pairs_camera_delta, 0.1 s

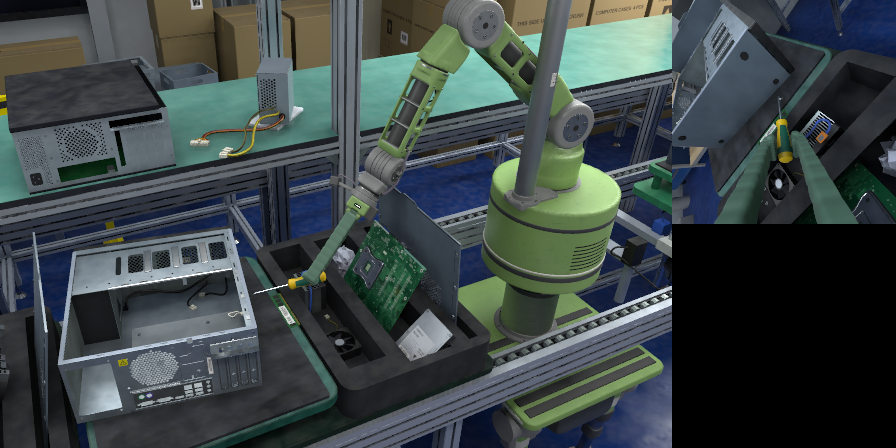R -54 124 1528, -55 83 9, 12 -2 99, 28. Camera 1846, 0 -85 -53

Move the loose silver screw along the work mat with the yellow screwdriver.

position x=-1 y=-3 z=+3 rotation rx=-0.3 ry=+1.3 rz=+0.8 grip=-28
